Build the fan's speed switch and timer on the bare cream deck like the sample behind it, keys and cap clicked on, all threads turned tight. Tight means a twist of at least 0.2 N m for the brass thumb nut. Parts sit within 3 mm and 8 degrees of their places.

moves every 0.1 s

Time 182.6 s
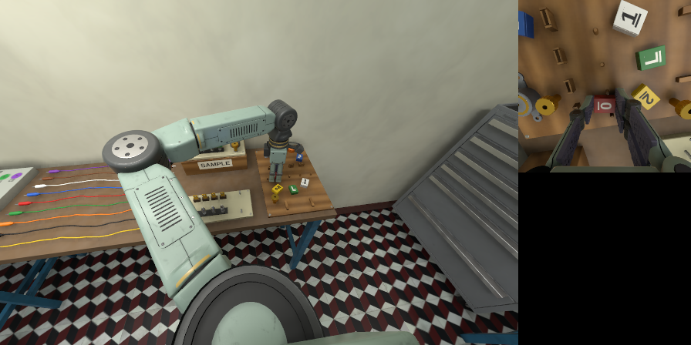C547 R514626363500600500495500400034e438562314 E493547

hold
hold
hold
hold
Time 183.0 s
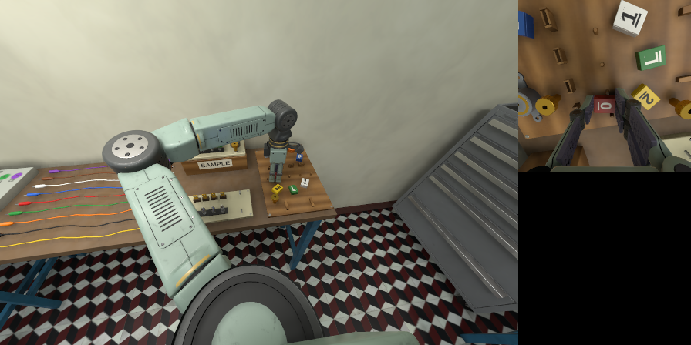C547 R514626363500600500495500400033e438562314 E493547

hold
R500494500
R499487500500499500500
R497477499500497500500
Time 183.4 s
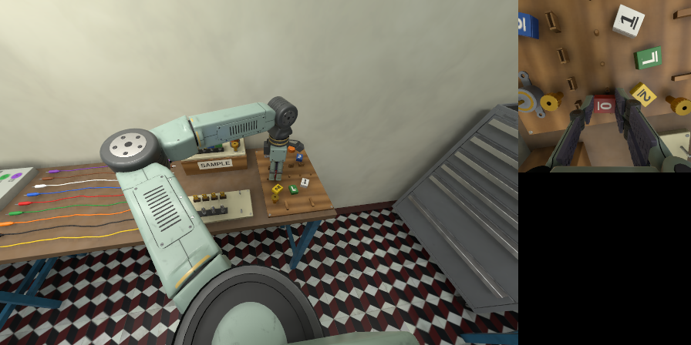C547 R514622363500600500496500400033e438561314 E493547

R495470497500493500500
R491470494500488500500
R486476492500482500500
R480486489499475500500
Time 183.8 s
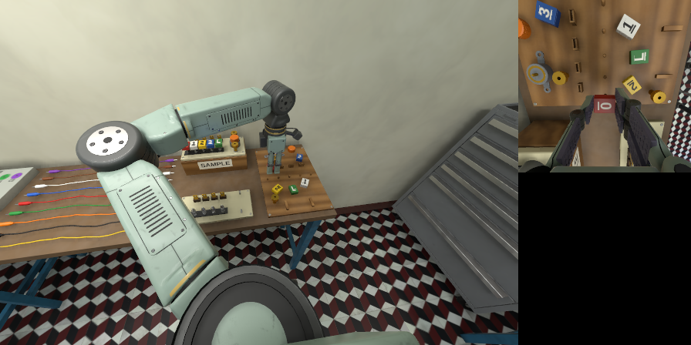C547 R510611361500600501516501401033e436555310 E493547

R474494486499468500500
R469499482500462500500
R465500481500457500500
R462500479500453500500
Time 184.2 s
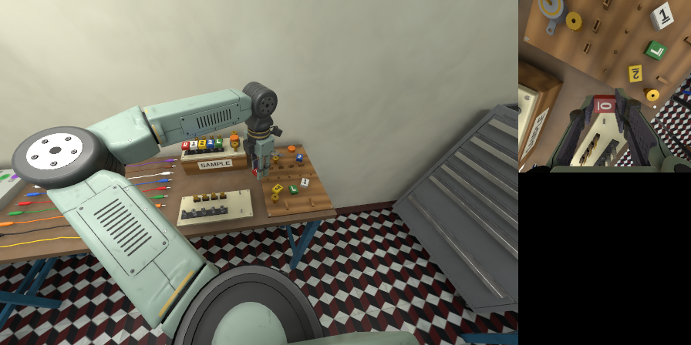C547 R496611353500600500566500425033e428550298 E493547

R462500478500451500500e475504464
R461500478500451500500e476508463
R461501478499451500500e480500460
R461500478499451500500e485494458
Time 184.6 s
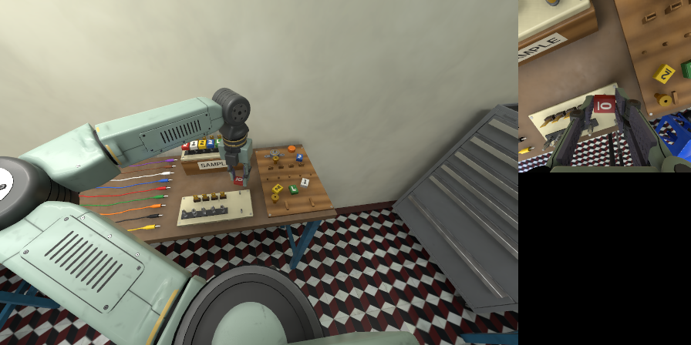C547 R480611344500600500599500485033e418550282 E493547

R461500478499450500500e484503459
R460500478500451500500e486504458
R461500478500452500500e491496456
R461500478499450501500e495490455
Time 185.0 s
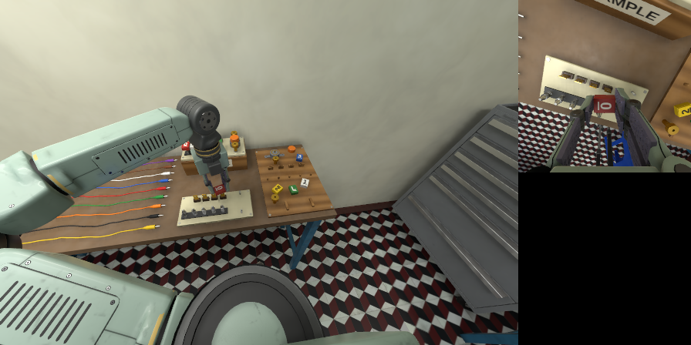C547 R464611335501600501585499553033e412550263 E493547

R462500478499451500500e494503460
R462500479500452500500e495507461
R462500479500453500500e499501461
R467500481499458501500e503493466
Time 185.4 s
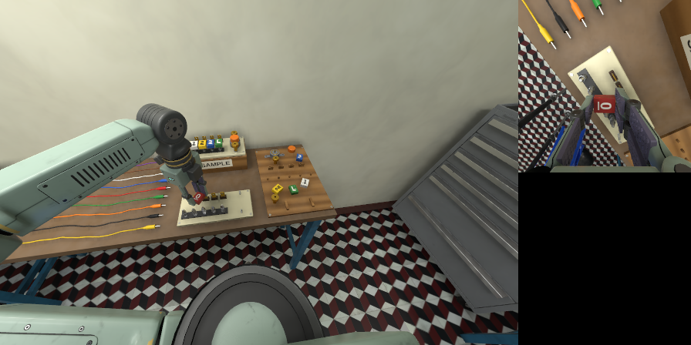C547 R449611327501600501533499594033e410551246 E493547

R472500484499463501500
R476501487500469501500
R480500489500476500500e501502482
R487501493500484500500e497512490
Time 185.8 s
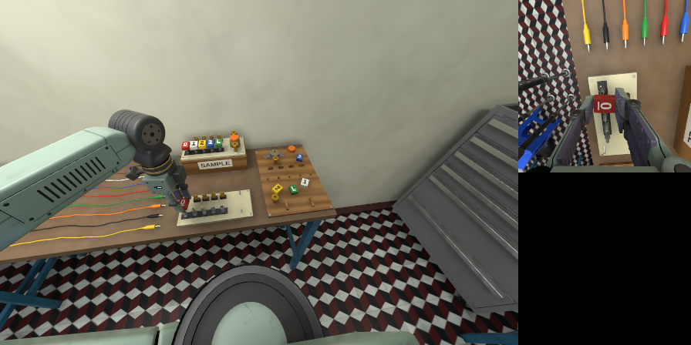C547 R439611322500600500493500600033e412549236 E493547

R492504496500490500500e496514495
R496508498500495500500e497510498
R499510499e498506500
R500507499e499504500
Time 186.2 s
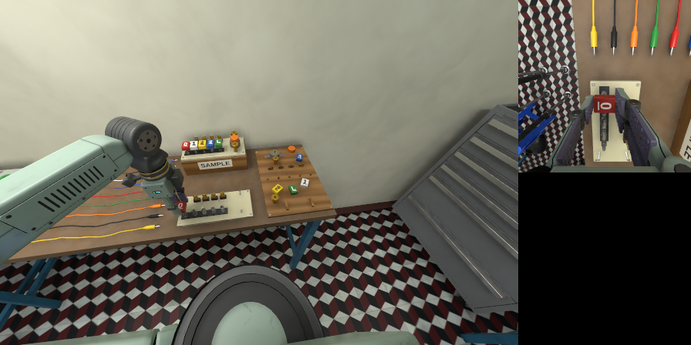C547 R438614321500600500486500599033e410553234 E493547

R500503500
hold
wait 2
R501501500
R501502500
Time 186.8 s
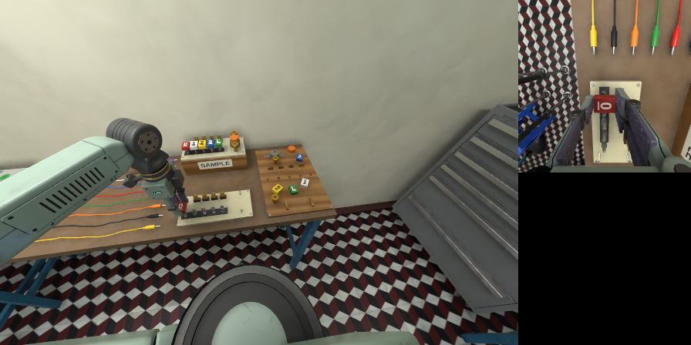C547 R438614321500600500486500599033e410554234 E493547

R500505500
R500508500
R500508500
R500506500
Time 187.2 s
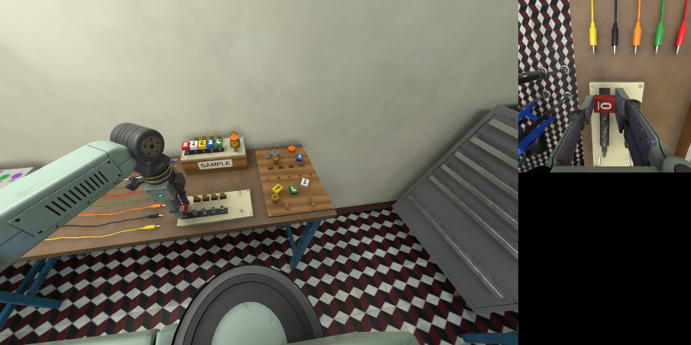C547 R438617321500600500486500599033e410555235 E493547

R500506500
R500508500
R500512500
R500515500
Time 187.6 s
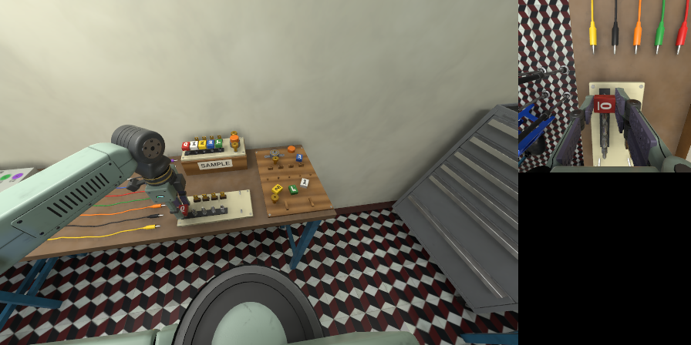C547 R438618321501600500486500599033e410556235 E493547

R500515500
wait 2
R500509500
R500504500
R500500500
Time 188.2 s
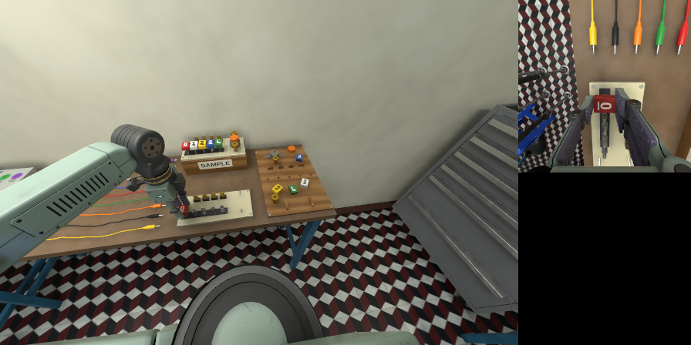C547 R438618321501600500486500599033e410555235 E493547

R500498500
hold
hold
R500497500500499501513
hold
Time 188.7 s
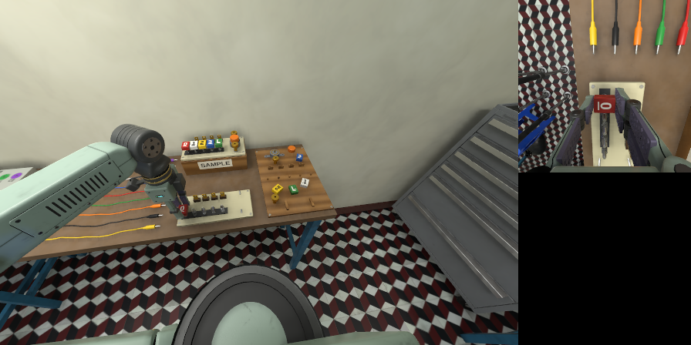C547 R438617320500600500486500599034e410555234 E493547

R500498500500500500500
hold
hold
hold
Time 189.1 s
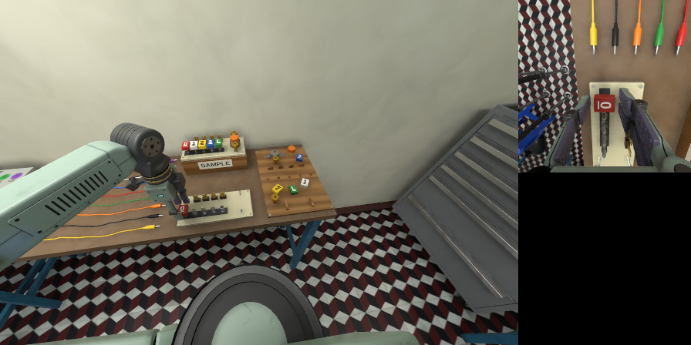C547 R438617320500600500486500599046e410555234 E493547

R500494500
R502489501
R506487502500501500500
R513490504500502500500
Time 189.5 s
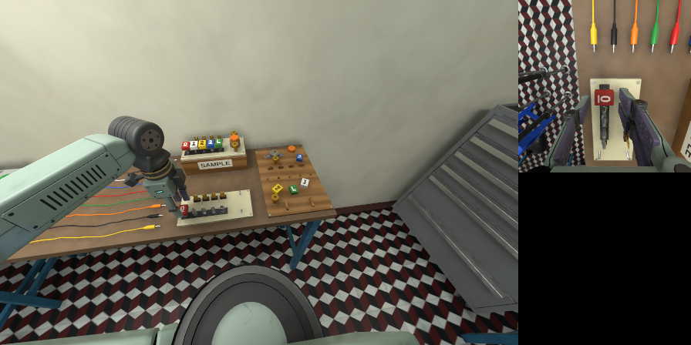C547 R439613321500600500487500599046e411553235 E493547

R523494508500503500500
R534497511500505500500
R546500515500507500500
R554500518500508500500e501494545
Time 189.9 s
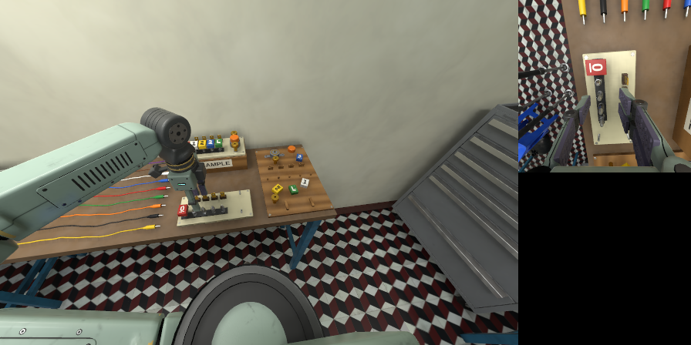C547 R455612326500600500495500600046e411549245 E493547

R561500520500509500500e503500556
R566500521500509500500e505509566
R566501521500509499500e512506567
R567500522500510499500e521497567
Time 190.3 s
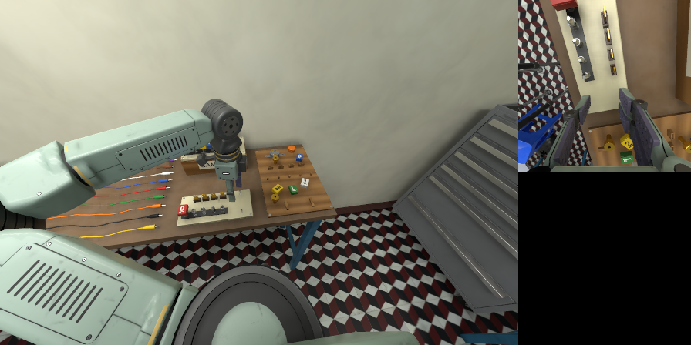C547 R482612334500600499508501600046e414550270 E493547

R567500522501510499500e529492565
R567500522501509500500e534493563
R568500522501509499500
R566500521500509499500
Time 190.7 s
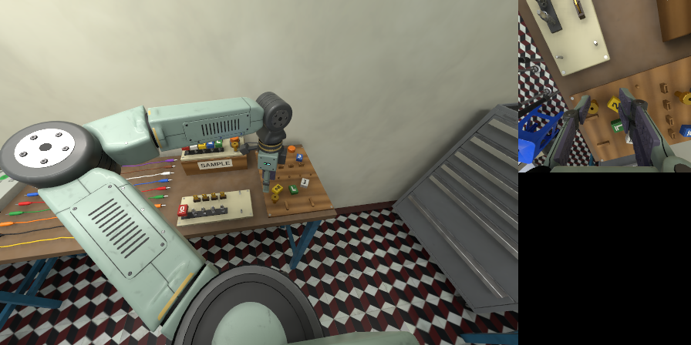C547 R509612343500600500521500598046e428547297 E493547

R567499522500510499500
R564500521501510500500
R556501519501508499500
R546502515501506499500e538506529
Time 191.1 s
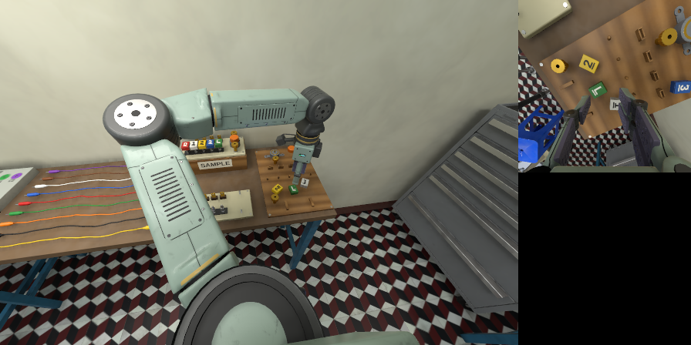C547 R534612351500600499533501594046e448546316 E493547

R535510512501505499500
R524517509501504500500
R512518506
R505513503500501499500
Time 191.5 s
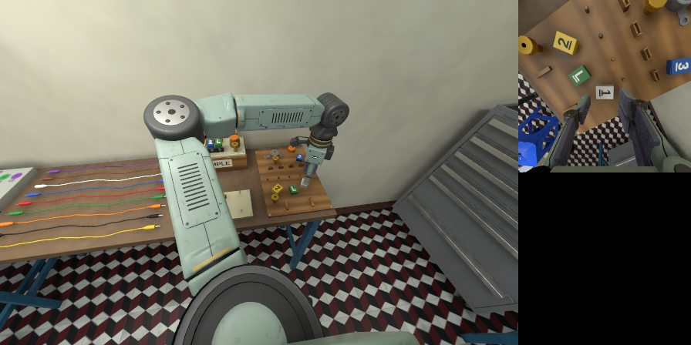C547 R543618354499600500537500593046e458550324 E493547

R501507500
R500503500
hold
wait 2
R500501500500499500500
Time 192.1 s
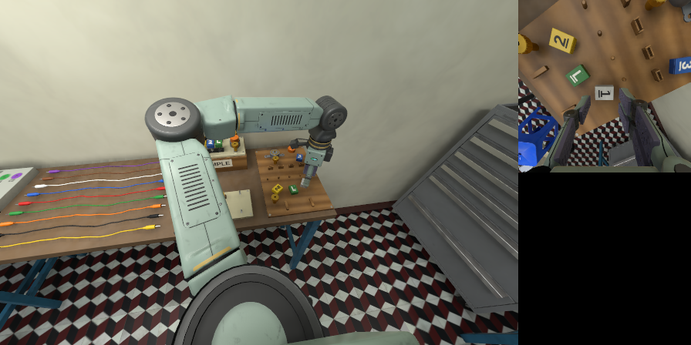C547 R543619354500600500538500593046e458551324 E493547

R500504500
R500510500
R500515500
R500515500
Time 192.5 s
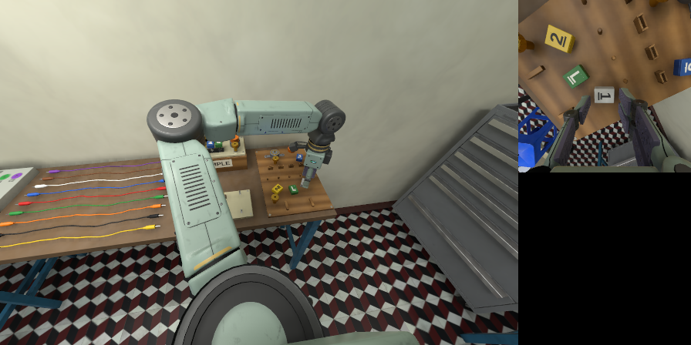C547 R543623354500600500537500593046e458552325 E493547

R500511500
R500506500
hold
hold
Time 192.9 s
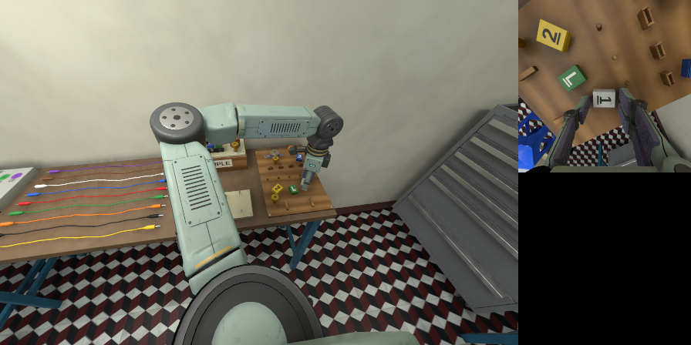C547 R543626354500600500537500593046e458554325 E493547

R500500500500500500476
hold
hold
hold
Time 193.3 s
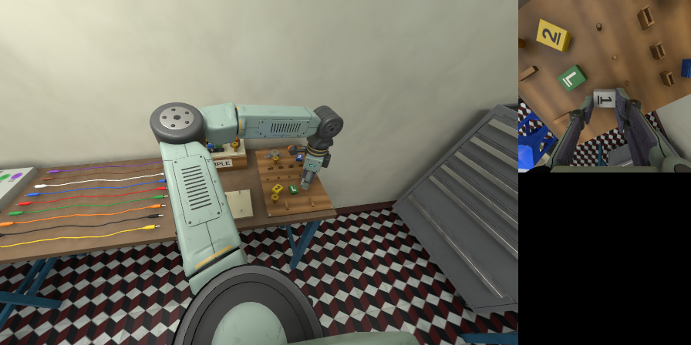C547 R543626354500600500537500593034e458554325 E493547

hold
hold
hold
hold
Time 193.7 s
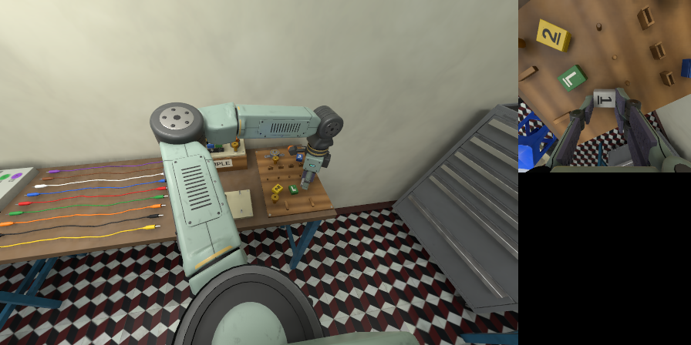C547 R543626354500600500537500593033e458554325 E493547

hold
hold
R500494500
R499486499
R495476498500499500500
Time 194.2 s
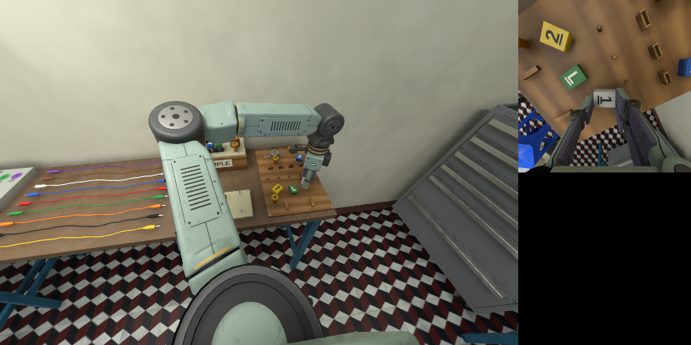C547 R543623354500600500537500593033e458552324 E493547

R490470497500498500500
R480471493500497500500
R470476489500495500500e472499483
R456486485500493500500e460512478
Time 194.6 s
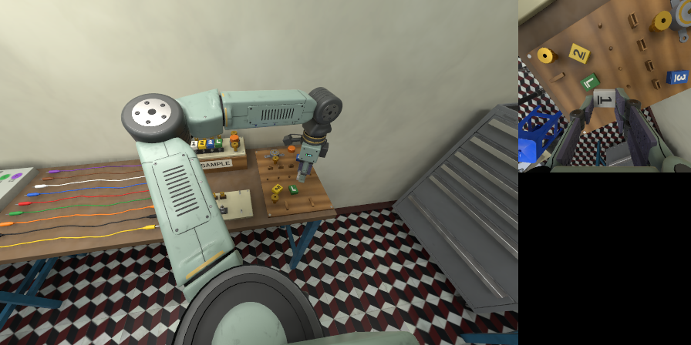C547 R535612351500600501533499594033e451548319 E493547

R447496483499492500500e455512471
R440501481499491501500e451506460
R437501479499490501500e452502452
R434501477499490501500e452505445
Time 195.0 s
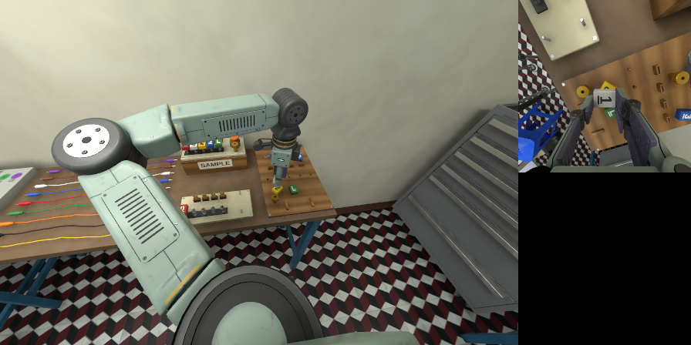C547 R512611343500600501521499598033e431551303 E493547

R435500478499490500500e458507442
R434500478499490500500e462509438
R434500478499489501500e468506435
R435501478500490501500e476501433
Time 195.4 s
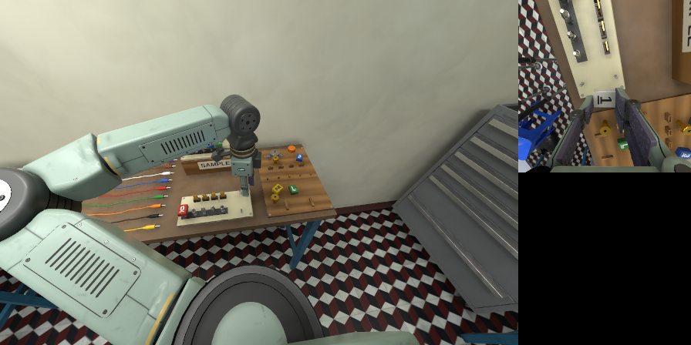C547 R485611335501600500506500600033e415554277 E493547

R435501478500490501500
R438500478499490500500
R443500481499491500500
R453500484499493501500
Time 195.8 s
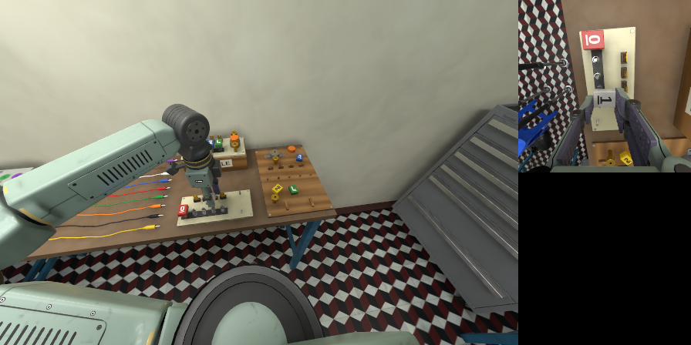C547 R460611326501600500492500600033e409557251 E493547

R464500488500495501500
R476501492500496501500
R486502496
R494505499
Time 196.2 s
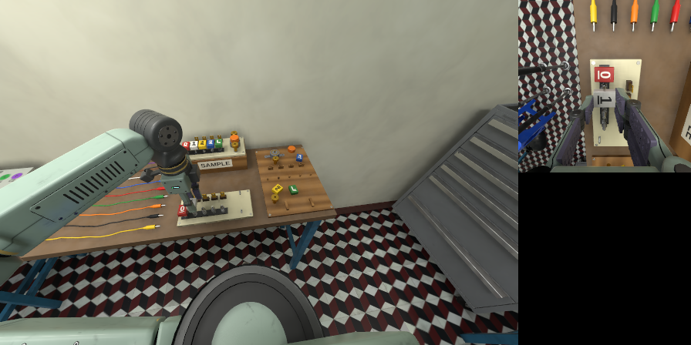C547 R449611322500600500487500599033e408558241 E493547

R498508500
R500506500
R500503500
hold
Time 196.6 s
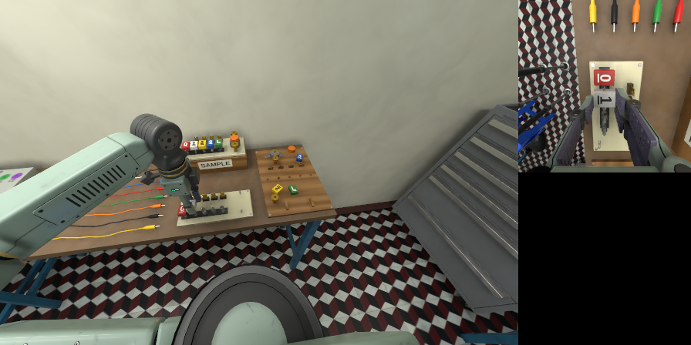C547 R448614322500600500487500599033e408559241 E493547

R500500500
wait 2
R500501500500499500500
R500503500
R500507500
R500510500
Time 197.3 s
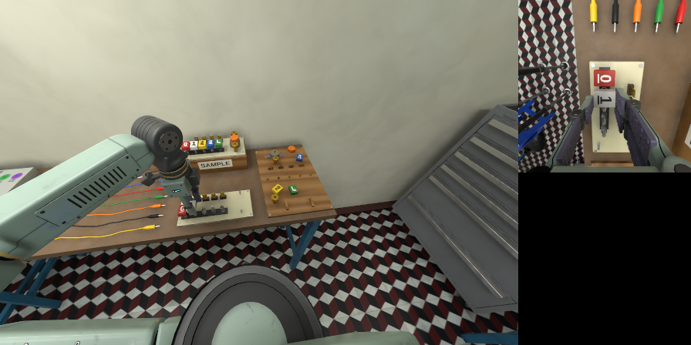C547 R448615322500600500486500599033e408560241 E493547

R500509500e498509500
R500508500e499507501
R500508500
R500508500
